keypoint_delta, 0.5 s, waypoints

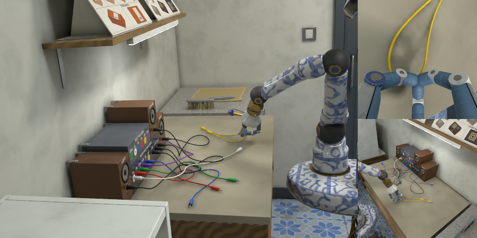R 247 652 1752, -17 84 52, 70 -27 66, 0, tips 0 -7 133, 6 4 134, -6 5 133. Base. Camera 687, -3 30 95, 100 8 0

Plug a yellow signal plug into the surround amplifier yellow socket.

R500500501500501499500501499t500505496i493496494m506495495 B493527500
